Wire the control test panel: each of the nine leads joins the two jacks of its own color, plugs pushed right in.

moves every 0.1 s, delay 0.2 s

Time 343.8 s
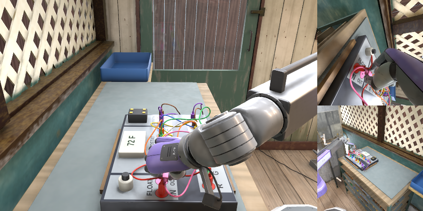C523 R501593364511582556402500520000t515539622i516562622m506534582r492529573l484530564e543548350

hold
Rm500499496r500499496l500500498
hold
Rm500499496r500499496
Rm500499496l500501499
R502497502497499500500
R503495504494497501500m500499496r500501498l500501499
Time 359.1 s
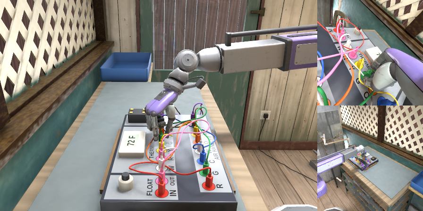C523 R499597415509599486414500448003t515535622i515571623m506536585r491531577l482532570e542546443

Rt500504500
Rt500504500
Rt500507497i501488499m500500501r500500499l501500500
Rt502519491i503475495m500498497r500499496l501499497
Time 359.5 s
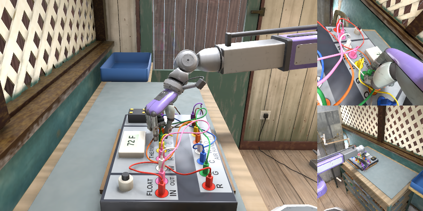C523 R499597415509599486414500448000t515539623i515571623m506536585r492531577l482532570e542546443

Rt504529483i506465489m500498496l502499496
Rt505533481i507466486m500498496r500499496
Ri506467486m500498496r500499496l502500496
Rm500499496r500499496l501500496
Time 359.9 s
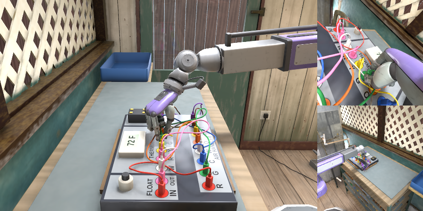C523 R499597415509599486414500448000t516541622i516562622m506535583r492531574l482531567e542546443

Rm501499496r500499496
Ri506467486m501499496r500499496l501500496
Rm501499496r500499496l501500496
hold
Rt505534481m500499496r500499496l500500497
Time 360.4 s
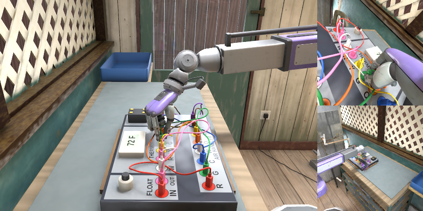C523 R499597415509599486414500448000t516541622i516562622m507535579r492529570l483531562e542546443

Rm500499496r500500496
hold
R501497501t505534480m500499496r499500497
R501494501
R501492501500502501500m500499496l501500500
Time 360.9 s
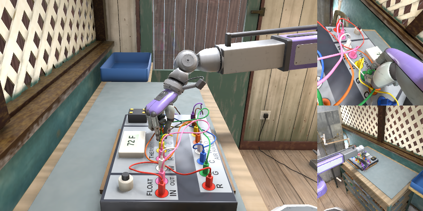C523 R499597415509599486414500448000t516541622i516562622m507534575r492529565l483531557e542546443

R501491500500505501500
R501491500499510500500
R501494501499515500500
R501498501500517500500
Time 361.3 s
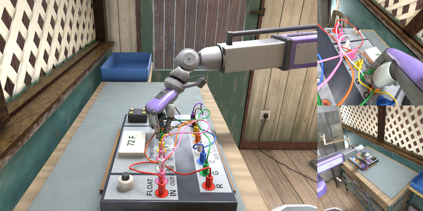C523 R499595415508599486413500451000t515541622i516562622m507533571r492528564l483531557e543544443

R502498500500517500500
R502498500500516500500
R502498501500514501500
R501498501500508501500
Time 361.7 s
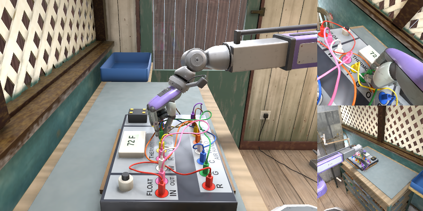C523 R499594415505598483404500473000t515541622i516563622m507533571r492528564l483531556e548543439

hold
hold
hold
Rt504529484i505471489
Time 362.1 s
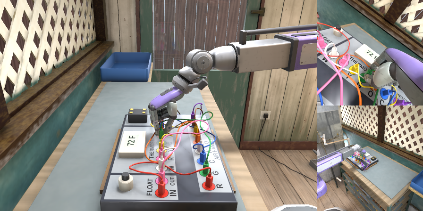C523 R499593415502598483401499486000t515541622i516563622m507533571r492528564l483531556e550543436

Rt503525488i504476492
Rt502522490i503479494
Rt502520491i503481494
Rt502519492i502483496r500501499
Rt502518492i502485496
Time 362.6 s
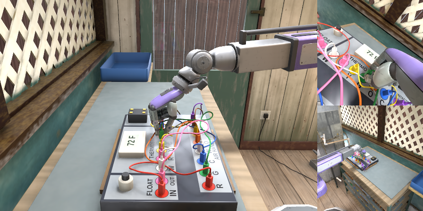C523 R499593415502599483401499486000t515540623i516562622m507533571r492528564l483531556e550543436

Rt502517493i502485496
R502500501t502516493i502486496
R503500501i502487497
R505500502
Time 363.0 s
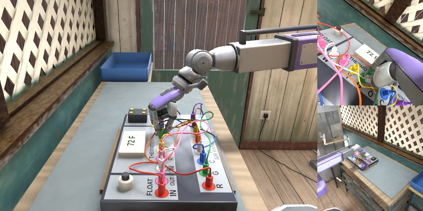C523 R500593415502599483401499486000t515540623i516563622m507533571r492529564l483531556e550543436

R509500502
R514499503t502515494
R518499503
R519499503500500499500
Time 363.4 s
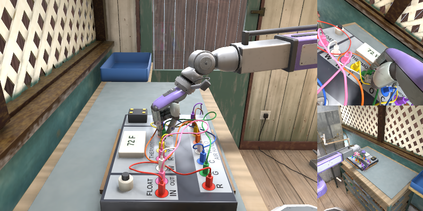C523 R502594415502599483401499486000t515540623i516563622m507533571r492529564l483531556e552544436

R518499503
R512498503
hold
R492498500
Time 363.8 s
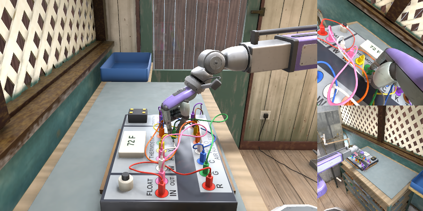C523 R509594416502599483401500486000t515540623i516563622m507533571r492529564l483531556e559543437

R482498498
R477499497
R478499498
R486499499
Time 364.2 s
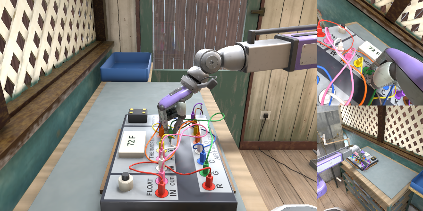C523 R504594416503599483401500486000t515540623i516563622m507533571r492529564l483531556e554543437

hold
hold
hold
hold
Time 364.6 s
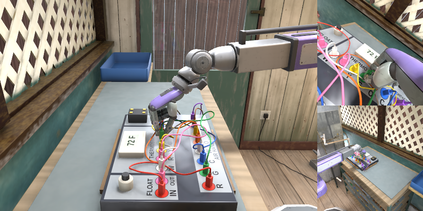C523 R500594415503599483401500486000t515540623i516563622m507533571r492529564l483531556e550543436

hold
R501501502
R501502502
R501503501501500501500
R502503500502500501500
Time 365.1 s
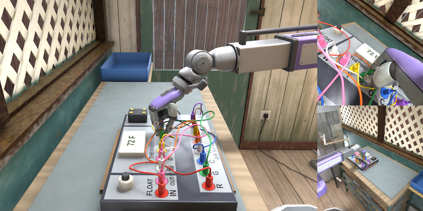C523 R500594415503599483401500486000t515540623i516563622m507533571r492529564l483531556e550544436

hold
R501501501
hold
hold
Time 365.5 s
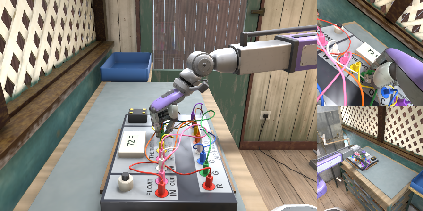C523 R500595415502599485401499486000t515540623i516563622m507533571r492529564l483531556e551544435

R500502501500500501500t503525488i504477493m500500501l501500502
R500503501500500502500t506538477i507463483m500500502r500501500l501500503
R501506501500501503500t507543470i508457477m500500501l501500502
R501508501t508544469i507457476m500499499r500500499l501500501
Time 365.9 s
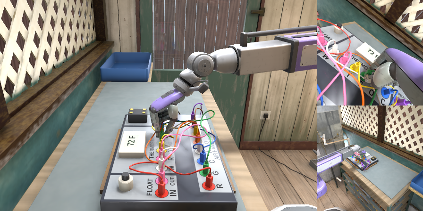C523 R500595415500599485401498486000t515540623i518562622m507533571r492529564l483531557e551545435

R501509501500500502500
R501510501
R501511501
R500512501
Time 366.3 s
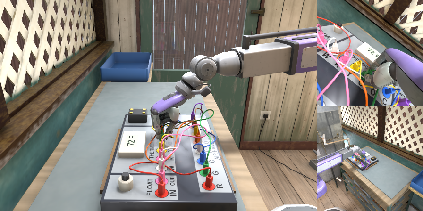C523 R500597415497599485401495486000t514542622i517562622m507533571r493529564l483531557e553547435

R499510501
R500509501t508540471m500500499r499500499l501500500
hold
hold
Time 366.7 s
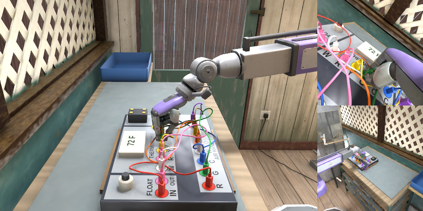C523 R500598415496599485401494486000t514544621i516564623m507533571r492529564l483531557e553548435

R499506501t508538475i508457479
R499503501t506531482i506464485
R499501501t505527485i505468488
R499499502t504524488i504472491
R500498502t504523489i504475492
Rt504521490i503478493
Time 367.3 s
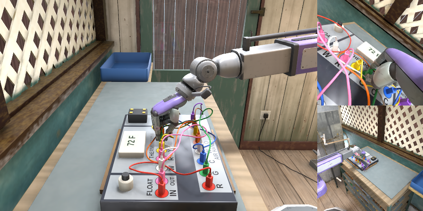C523 R500598415497599485401495486000t514543622i516564622m507533571r492529564l483531557e553548435

R501499501t503521491i501480494
Rt503520491i500481494
Rt503519491i501482494l500500501
R501500501t502513494i500487496m500500503r500500503l500500502
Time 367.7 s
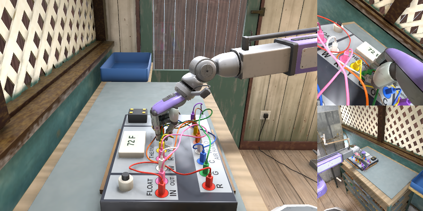C523 R500598415497599485401495486000t514541622i518562622m507533571r492529564l483531557e553547435

R501501501t502499498i499496499m500501506r500499506l500501508
Rt501489500i498502500m500501509r499501509l500500510
Rt501488500i499503500m499503514r499502508l500502511
Rt501489500m499503512r499502508
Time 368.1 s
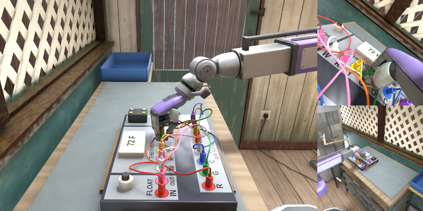C523 R500598415497599485401495486000t514539622i516564622m507533574r492528567l482531561e553547435

Rt500495500m499504511r499502506l500502505
Rt500499500m500503507r499502507
R500500501m500503507r499503506
R500497500i500499500m500503505r500502505
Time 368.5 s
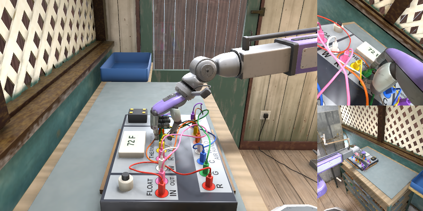C523 R500598415497599485401495486008t515529622i515567622m506536586r491531576l481532569e553547435

R500492500
R501485500
R501478501m500501501
R500473501m500498497r500499497
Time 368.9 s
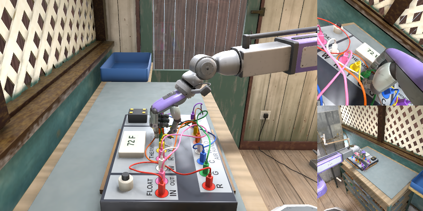C523 R500595415497599485401495486009t515529622i515566623m506538591r491533581l482533570e553546435

R501471502m500498496
R501470503499500500500m500498496r500499497
R501472507499501500500r500499498
R500475514498503499500
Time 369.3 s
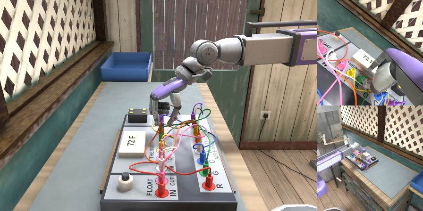C523 R500584415497599485401495486008t515529622i515566622m506537589r491532579l482533570e553537435

R499478522497505499500
R499482531496507498500
R499483536495509497500
R499486535496509497500
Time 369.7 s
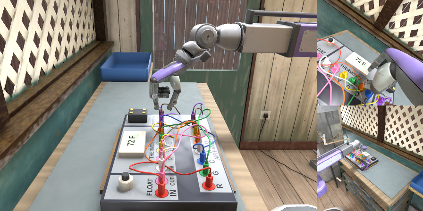C523 R500574422498598482400496492007t515529622i515566622m506537587r491531579l482533570e553529440

R500488529497507498500
R500491521498505499500
R500494513498503500500
R500497506499501500500
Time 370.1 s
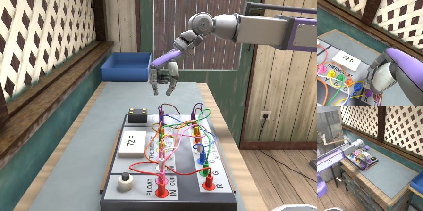C523 R499569435499597476400500504007t515529622i515566622m506537587r491531579l482533570e553523451

R501499502
hold
hold
hold
